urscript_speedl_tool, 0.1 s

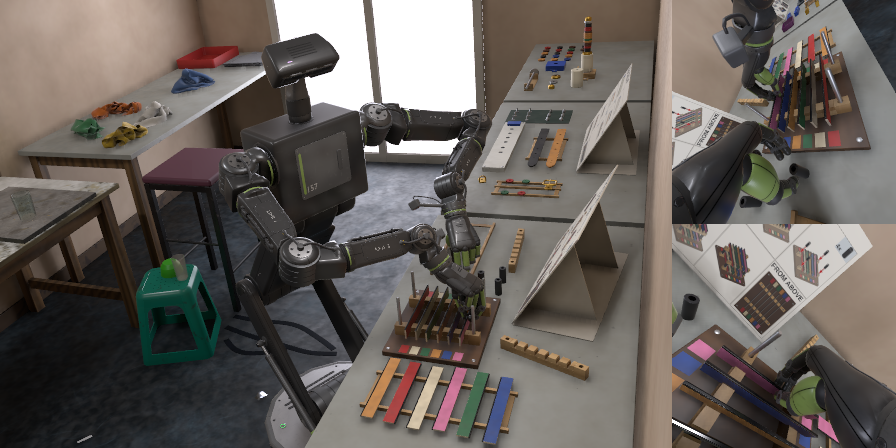R 193 994 1408, -2 99 -12, 92 -3 -38, 0, tips 15 40 125, 24 54 125, 6 54 125, -10 43 56, -22 42 51. L 201 985 1604, 1 100 0, -13 0 99, 32, tips 15 -24 124, 24 -70 126, 7 -70 126, -10 -40 66, -22 -39 59. Base. Camera 1051, -6 45 89, 99 13 0

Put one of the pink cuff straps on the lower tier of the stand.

speedl(in_tool([0.000, 0.000, 0.000, 0.00, 0.00, 0.00]), a=5) # right
rq_move(255) # right
set_thumb([-0.005, -0.064, 0.021]) # right
set_index([0.005, 0.035, 0.016]) # right
set_middle([-0.001, 0.020, 0.011]) # right
set_ring([0.000, 0.000, 0.000]) # right
set_little([0.000, 0.000, 0.000]) # right
speedl(in_tool([-0.001, -0.002, 0.082, 0.00, 0.00, 0.00]), a=5) # left
rq_move(170) # left
set_thumb([0.000, 0.000, 0.000]) # left
set_index([0.000, 0.000, 0.000]) # left
set_middle([0.000, 0.000, 0.000]) # left
set_ring([0.000, 0.000, 0.000]) # left
set_little([0.000, 0.000, 0.000]) # left
set_base([0.000, 0.000, 0.00])
